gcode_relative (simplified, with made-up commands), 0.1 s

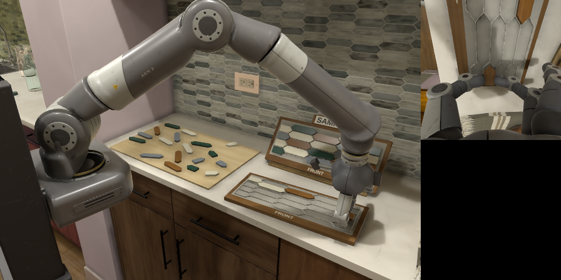R 592 -416 38, 11 4 -99, 95 29 12, 16, tips 0 -23 158, 30 111 167, 0 16 160, -30 117 164. Base. Camera -142 -779 620, 56 71 -43, 78 -63 -3

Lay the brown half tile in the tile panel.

G91 G1 X0.5 Y-0.2 Z-3.6 A0.0 B-0.2 C-0.2 S1.4
